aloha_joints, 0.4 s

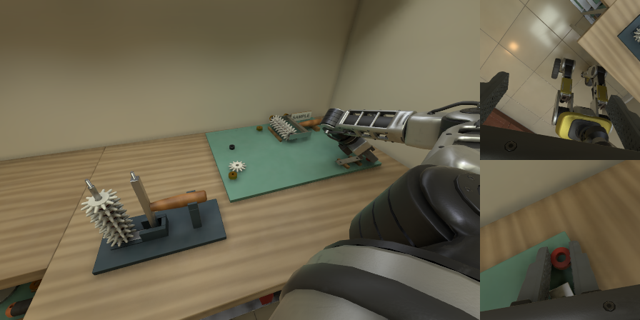R joints 102 100 -121 80 -135 96 120, 152 -746 896, -55 -56 -62, -71 70 0, 22. L joints -21 147 56 75 140 -115 36, 366 233 1301, 0 0 -100, 0 -100 0, 110. Torso joints 382. Base. Head -46 37. Camera 101 -63 1270, 56 -57 -60, -72 -70 0
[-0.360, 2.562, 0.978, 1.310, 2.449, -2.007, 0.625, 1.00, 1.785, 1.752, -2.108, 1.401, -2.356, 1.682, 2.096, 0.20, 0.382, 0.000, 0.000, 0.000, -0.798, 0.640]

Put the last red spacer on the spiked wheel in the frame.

[-0.360, 2.562, 0.978, 1.310, 2.449, -2.007, 0.625, 1.00, 1.779, 1.714, -1.975, 1.537, -2.421, 1.755, 1.983, 0.14, 0.382, 0.000, 0.000, 0.000, -0.797, 0.639]
